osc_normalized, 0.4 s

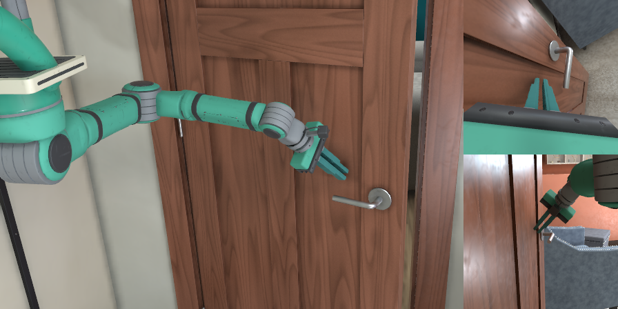R 571 -554 986, 47 -52 -71, -71 26 -66, 9. Camera -746 -677 1602, 88 29 -38, 28 -96 -8

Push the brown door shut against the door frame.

[0.389, -0.117, -0.002, 0.000, -0.011, 0.180, 0.85]
